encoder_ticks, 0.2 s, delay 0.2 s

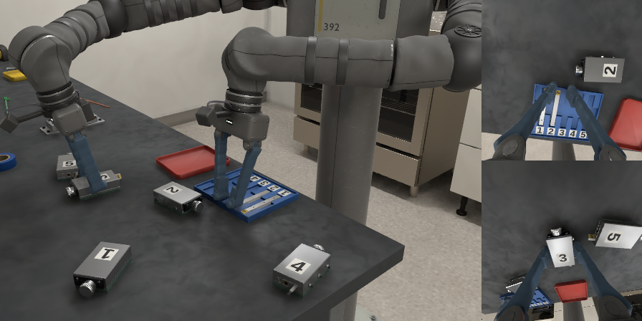R joints 67 63 -71 83 -128 114 20, 506 -448 32, -16 13 -98, -64 -77 0, 49. L joints 76 -3 -88 82 -144 100 23, 494 -169 29, 16 -12 -98, -52 -86 2, 22. Camera 1195 77 437, -87 -28 -41, -30 95 -1
2806,2766,1243,2988,594,3349,2276,49,2908,2011,1049,2978,408,3186,2313,22

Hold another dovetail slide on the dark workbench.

2830,2769,1248,3007,588,3382,2306,39,2933,2014,1063,2992,416,3209,2331,22
